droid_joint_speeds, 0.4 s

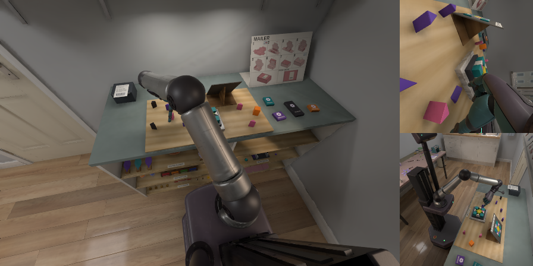R joints -25 50 1 61 -26 110 102, 510 140 875, -52 -3 -85, 6 -100 0, 71, tips 15 -12 123, 15 103 125, 6 44 75, -10 40 66, -21 39 60. Torso joints 542. Base. Head -12 54. Camera 14 140 1418, 57 -12 -81, -20 -98 0

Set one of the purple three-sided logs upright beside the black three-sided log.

[0.01, 0.03, -0.01, 0.04, 0.03, -0.05, 0.05, 0.26, 0.000, 0.000, 0.000, 0.000, 0.000, 0.000, 0.000, 0.000, 0.000, 0.000, 0.000, 0.000, 0.000, 0.000, 0.000, 0.000, 0.000, 0.000, 0.000, 0.00, 0.00]
